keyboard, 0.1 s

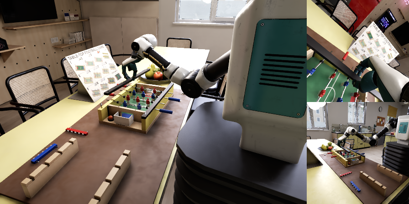R -121 361 1017, 4 99 12, -91 -2 41, 15, tips 15 31 124, 24 61 125, 7 61 126, -10 43 56, -22 42 51. Base. Camera 1286, 0 45 90, 100 0 0

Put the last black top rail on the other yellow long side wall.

> a18 f3 w1 q1 x15
